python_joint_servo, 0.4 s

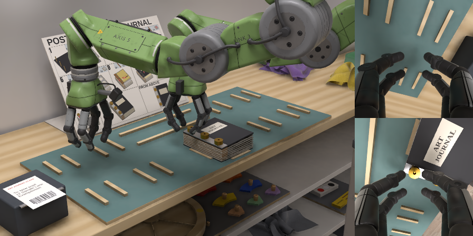R joints -36 1 36 64 135 127 -30, 440 62 76, 0 0 -100, -93 -36 0, 26, tips 18 -21 147, 18 21 146, -18 21 147, -18 -21 146. L joints 18 -16 71 43 42 -121 -48, 481 330 109, 0 0 -100, -32 95 0, 32, tips 18 24 147, 18 -24 146, -18 -24 147, -18 24 146. Torso joints 776. Base. Camera -495 939 626, 69 -62 -38, -67 -74 -2
right.servo_j([-0.626, 0.023, 0.627, 1.124, 2.358, 2.209, -0.528])
right.gripper.move(0.026)
right.move_thumb(0.018, -0.021, 0.147)
right.move_index(0.018, 0.021, 0.146)
right.move_middle(-0.018, 0.021, 0.147)
right.move_ring(-0.018, -0.021, 0.146)
left.servo_j([0.319, -0.277, 1.236, 0.759, 0.731, -2.120, -0.833])
left.gripper.move(0.032)
left.move_thumb(0.018, 0.024, 0.147)
left.move_index(0.018, -0.024, 0.146)
left.move_middle(-0.018, -0.024, 0.147)
left.move_ring(-0.018, 0.024, 0.146)
torso.move(0.776)
base.move(0.000, 0.000, 0.000)

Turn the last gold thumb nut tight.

right.servo_j([-0.628, -0.011, 0.660, 1.110, 2.370, 2.190, -0.821])
right.move_thumb(0.018, -0.020, 0.147)
right.move_index(0.018, 0.020, 0.146)
right.move_middle(-0.018, 0.020, 0.147)
right.move_ring(-0.018, -0.020, 0.146)
left.move_thumb(0.018, 0.023, 0.147)
left.move_index(0.018, -0.025, 0.147)
left.move_middle(-0.018, -0.023, 0.147)
left.move_ring(-0.018, 0.023, 0.146)
